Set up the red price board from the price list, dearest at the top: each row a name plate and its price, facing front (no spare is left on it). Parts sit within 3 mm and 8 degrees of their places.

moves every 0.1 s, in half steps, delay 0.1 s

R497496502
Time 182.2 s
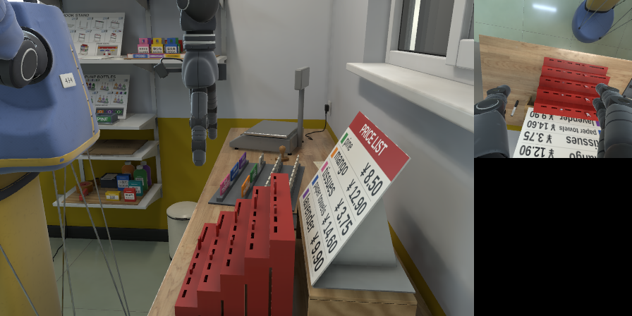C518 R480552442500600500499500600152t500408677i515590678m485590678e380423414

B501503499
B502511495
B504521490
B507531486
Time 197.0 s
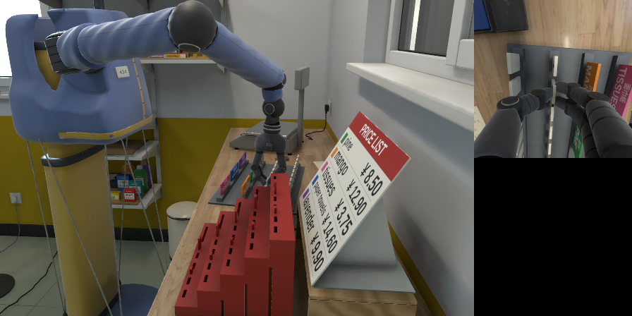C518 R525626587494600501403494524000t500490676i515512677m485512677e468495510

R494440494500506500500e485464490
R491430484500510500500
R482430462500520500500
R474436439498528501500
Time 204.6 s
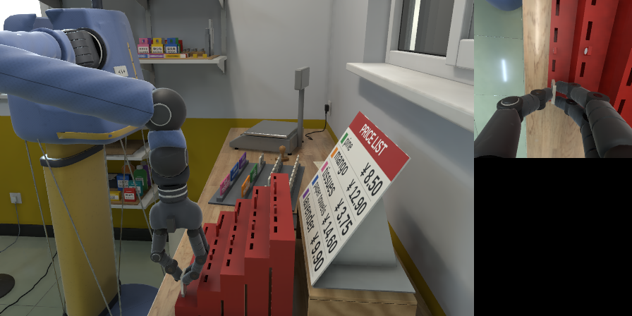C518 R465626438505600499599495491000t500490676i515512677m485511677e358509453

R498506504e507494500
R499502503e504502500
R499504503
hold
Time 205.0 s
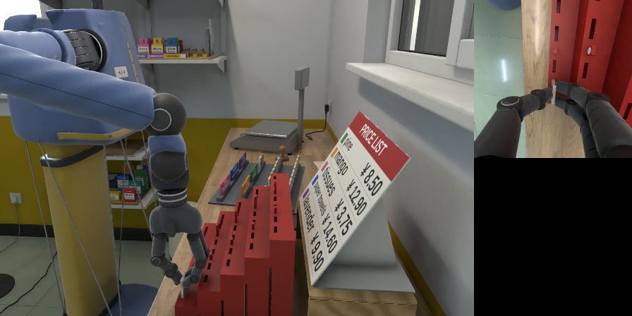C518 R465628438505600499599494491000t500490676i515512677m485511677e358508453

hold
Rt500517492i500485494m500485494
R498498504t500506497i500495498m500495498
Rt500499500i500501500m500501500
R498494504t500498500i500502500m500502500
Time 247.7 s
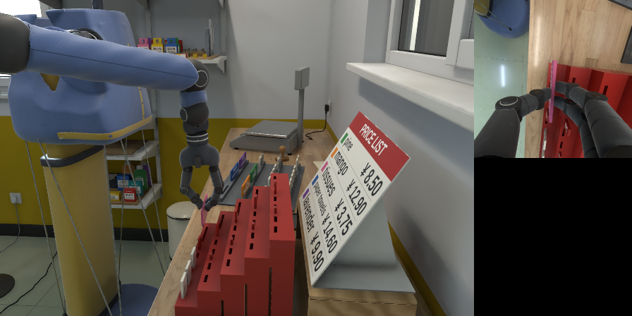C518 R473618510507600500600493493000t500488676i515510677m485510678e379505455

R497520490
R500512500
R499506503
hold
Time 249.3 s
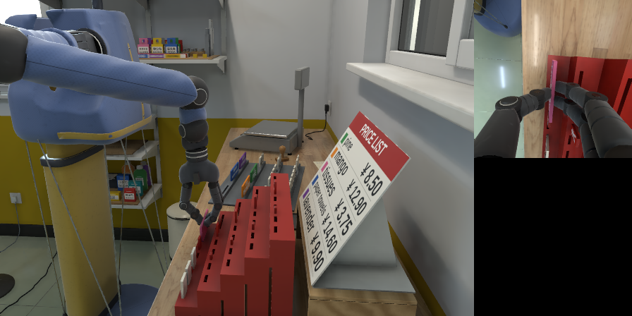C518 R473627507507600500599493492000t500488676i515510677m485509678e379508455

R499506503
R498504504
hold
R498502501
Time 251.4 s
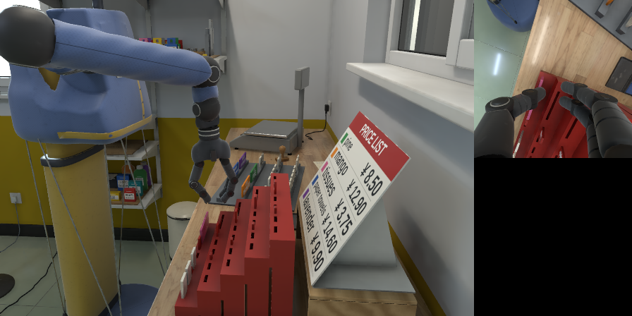C518 R481614521506600502597493525026t500475676i515524678m485523678e393500458

R526484552500464500500
R525486550500464500500
R525486550500462500500e541486515
R524488549500462500500e543486519
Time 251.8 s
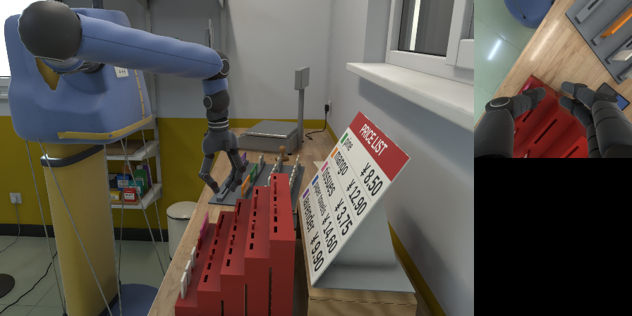C518 R487611532505600503586494551026t500475676i515524678m485523678e404498462

R523490547500464500500e540492516
R522492545500464500500e541496518
R522494545500462500500e542492520
R523496547502462499500e540494521
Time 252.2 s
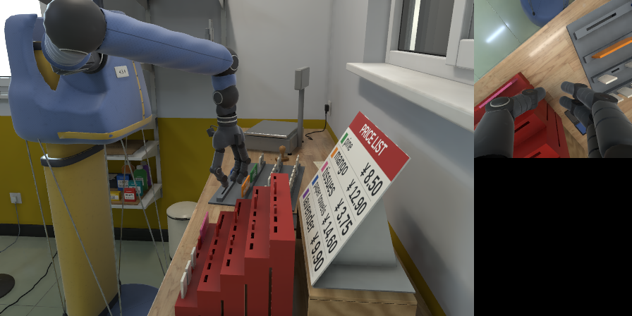C518 R492609542504600505568494573026t500475676i515524678m485523678e415494467

R523496547502464499500
R522498545500464500500
R519500545500462500500
R520502546500462500500
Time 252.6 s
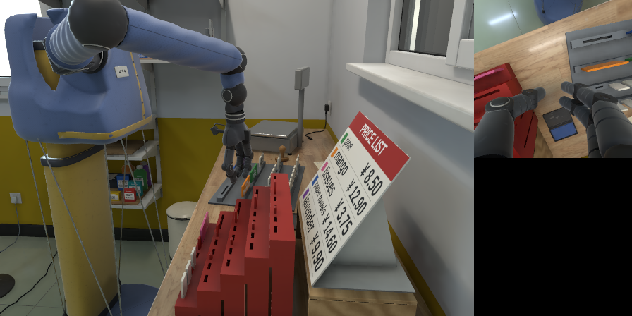C518 R498609552502600506545494589026t500475676i515524678m485523678e425493472

R520500546499464498500e540494525
R519500545499464498500e538490526
R521500544500462500500
R522500545500462500500
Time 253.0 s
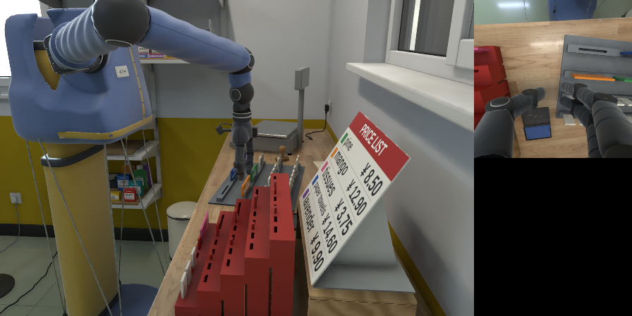C518 R502610561501600506519494598026t500475676i515524678m485523678e435491479

R520500546500462500500
R519500545502464499500
R520502546502464499500
R520502546500464500500e542496536
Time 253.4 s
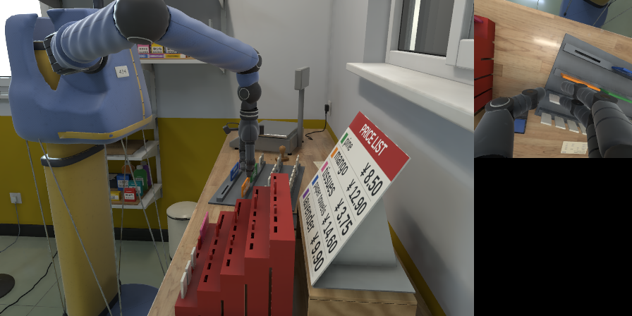C518 R507611570499600507490493599026t500475676i515524678m485523678e444490486

R520500546499462498500e542492540
R520500546499462498500e538494538
R518502547500464500500e538500538
R520502546500464500500e537496541
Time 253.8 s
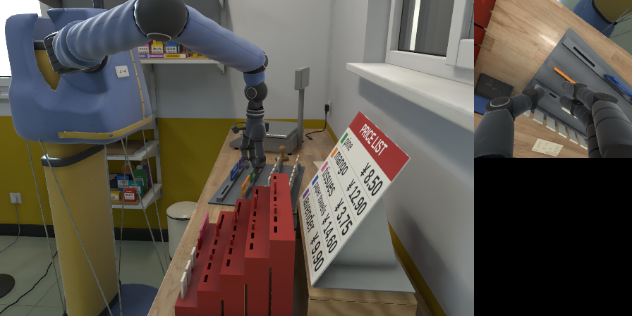C518 R512612580497600506462494592026t500475676i515524678m485523678e453488495

R523504547500462500500
R522504550500462500500
R523504551501464497500
R523506551501464497500
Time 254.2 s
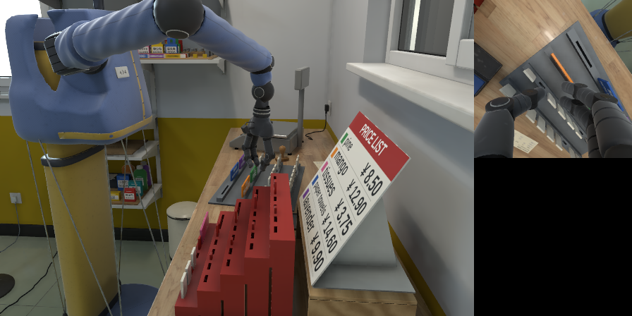C518 R517613590495600505438493578026t500475676i515524678m485523678e462487505

R523506551500462500500
R524506553500462500500e539496556
R525506555499464498500e538494557
R527506558499464498500e538496561
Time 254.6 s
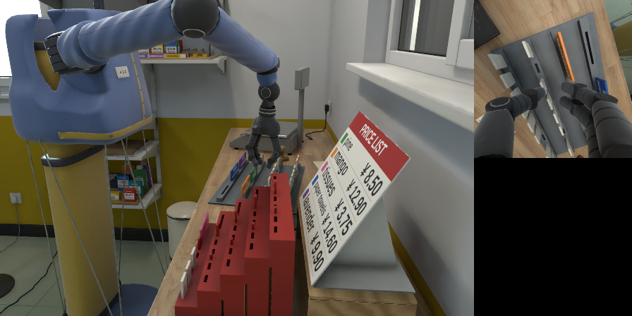C518 R522615601494600504419493558026t500475676i515524678m485523678e470487516

R527510558500464500500
R527510558500466500500
R525512555501470497500
R523514551501478497500
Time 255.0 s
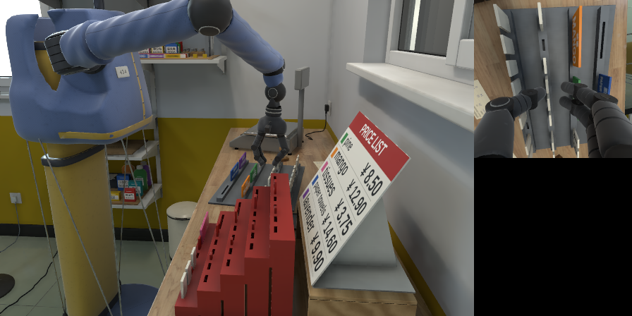C518 R529617613493600502406493534026t500475676i515524678m485523678e479486530

R522516545500488500500
R513516534
R507516519
R502512508501500497500
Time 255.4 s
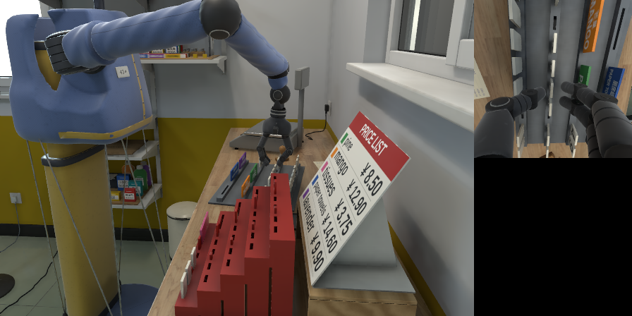C518 R533621622493600501403493524026t500475676i515524678m485523678e484489540

R499506503
hold
hold
hold
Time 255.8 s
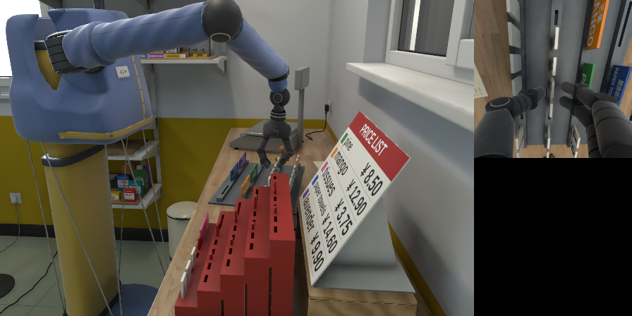C518 R534623623494600501403494524026t500475676i515524678m485523678e484490541

R499508503t500504500i500495500m500495500
R498520504
R498526504m500495500e506516506
R498524504t500504501i500495500m500495500
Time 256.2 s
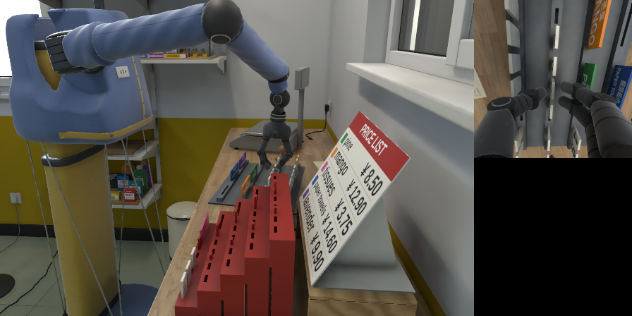C518 R534625623494600501403494524020t500478676i515521678m485520678e485492541

R498518504i500495500m500495500
R497510502t500504500i500495500m500495500
R498502501t500505500i500495500m500495500
Rt500506500i500495500m500495500
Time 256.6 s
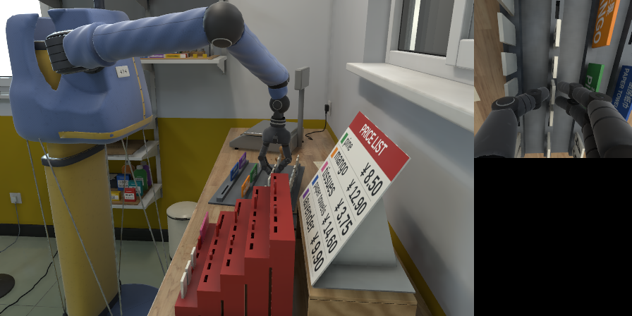C518 R534630623494600501403494524011t500482677i515515678m485515678e485494542

Rt500505500i500495500m500495500
Rt500501500i500495500m500495500
Rt500506497i500496498m500496498
Rt500516492i500489494m500489494
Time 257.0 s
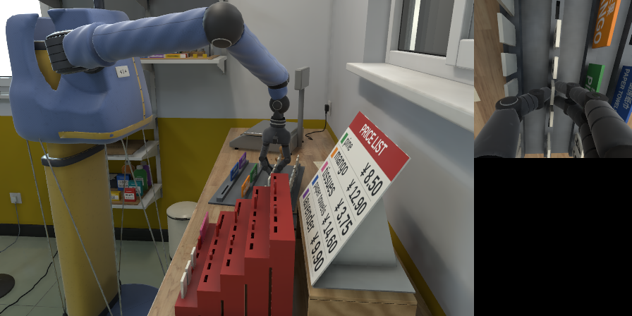C518 R534630623494600501403494524003t500485677i515511679m485511679e485494542

R499496503t500525487i500483491m500483491
R499492503t500526486i500481491m500481490
R499484503
R497476502
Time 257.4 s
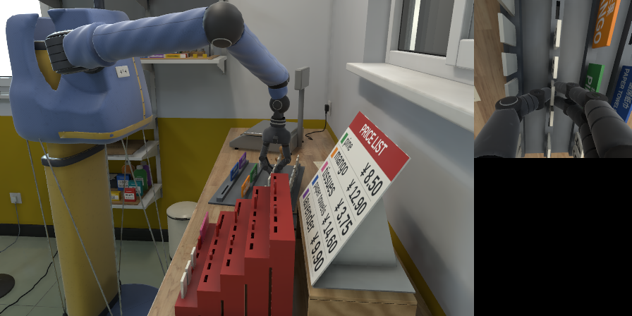C518 R534630623494600501403494524000t500487676i515510677m485510678e485494542

R497464502
R497454499500502500500
R498440492500504500500
R495430480500508500500
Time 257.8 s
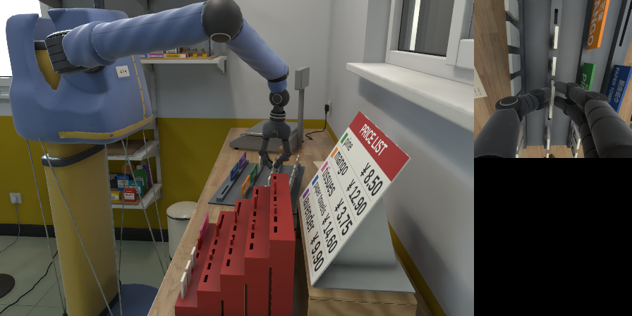C518 R533623623494600502403494524000t500488676i515510677m485509677e484490540

R487428454498518501500e470458457
R483436427498528501500e458466432
R478452414501534502500e452480421
R477472409501536502500
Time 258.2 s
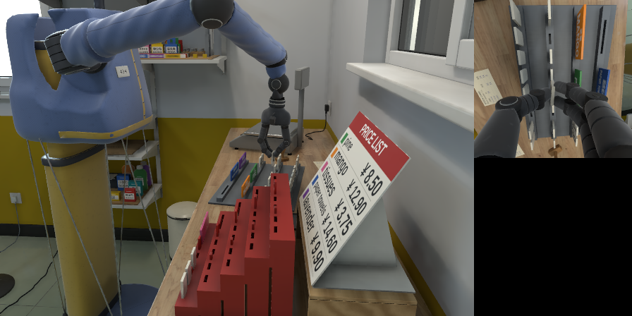C518 R531608613495600502407494536000t500488676i515510677m485509677e477481530

R477486412499538503500
R477492416498538501500
R476494423498538501500
R475496424500538500500e450510434
